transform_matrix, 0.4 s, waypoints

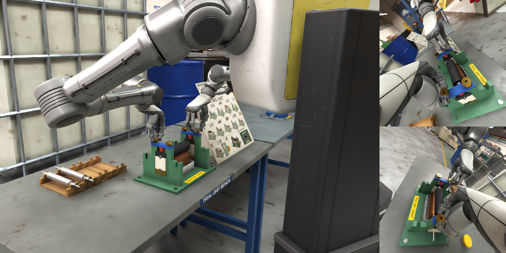R 614 -38 179, -1 -2 -100, -13 99 -2, 16, tips 16 34 133, 26 67 135, 6 65 134, -10 44 62. L 566 167 179, 0 2 -100, -63 77 1, 16, tips 16 -33 133, 26 -65 135, 5 -65 134, -11 -45 62. Base. Camera -534 568 539, 87 -43 -26, -44 -90 2
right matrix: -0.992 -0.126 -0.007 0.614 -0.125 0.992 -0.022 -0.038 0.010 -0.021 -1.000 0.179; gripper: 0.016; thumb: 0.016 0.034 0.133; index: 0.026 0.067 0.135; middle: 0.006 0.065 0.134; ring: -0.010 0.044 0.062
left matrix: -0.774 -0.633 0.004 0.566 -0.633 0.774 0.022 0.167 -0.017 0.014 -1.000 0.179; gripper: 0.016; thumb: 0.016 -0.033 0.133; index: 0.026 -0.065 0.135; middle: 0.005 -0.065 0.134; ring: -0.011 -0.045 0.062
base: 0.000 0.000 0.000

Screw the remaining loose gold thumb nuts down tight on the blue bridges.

right matrix: -0.676 0.737 -0.009 0.613 0.737 0.676 -0.002 -0.038 0.004 -0.008 -1.000 0.179; gripper: 0.001; thumb: 0.017 0.057 0.125; index: 0.024 0.054 0.130; middle: 0.006 0.057 0.130; ring: -0.012 0.046 0.061
left matrix: -0.966 0.258 0.003 0.566 0.258 0.966 0.012 0.167 0.000 0.012 -1.000 0.178; gripper: 0.002; thumb: 0.017 -0.058 0.124; index: 0.023 -0.053 0.131; middle: 0.006 -0.053 0.129; ring: -0.011 -0.047 0.060
